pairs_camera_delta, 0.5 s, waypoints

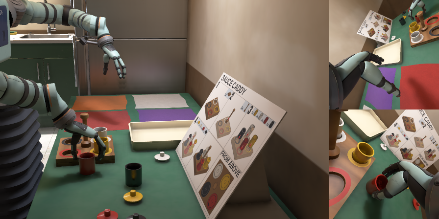R -221 134 1032, -1 95 30, 100 -1 7, 56, tips 12 5 105, 18 73 106, 3 73 105. L -201 -138 1401, -1 96 29, -75 -20 63, 81, tips 13 10 103, 18 -89 104, 3 -89 105. Base. Camera 483, 1 -96 -29

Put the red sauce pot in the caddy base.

R: position x=+0 y=+4 z=+2 grip=+1 thumb thumb_x=+0 thumb_y=+0 thumb_z=+0 index index_x=+0 index_y=+0 index_z=+0 middle middle_x=+0 middle_y=-1 middle_z=+0 | L: position x=+0 y=+0 z=+0 thumb thumb_x=+0 thumb_y=+0 thumb_z=+0 | base forward=+0 left=+0 turn_left=+0.0
